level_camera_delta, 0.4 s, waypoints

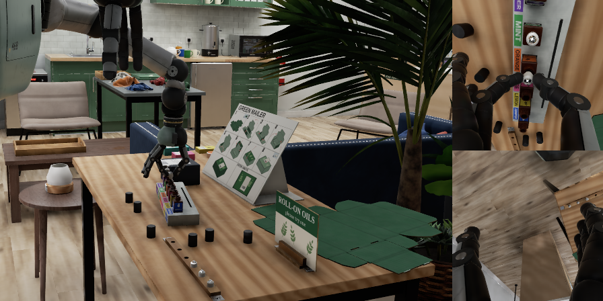R -162 68 854, 0 100 0, -5 0 100, 126, tips 0 -75 145, 23 74 147, 0 74 147, -23 74 147. L -156 459 1676, -3 100 0, 97 3 22, 10, tips 0 15 145, 23 -80 145, 0 -13 146, -23 -78 145. Base. Camera 566, 1 22 97, 100 -3 0

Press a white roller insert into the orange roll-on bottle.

R500500500500500500500t500500500i500500500m500500500r500500500 L502502498500500500490t500488495i500500500m500518492r500499500 B500499500
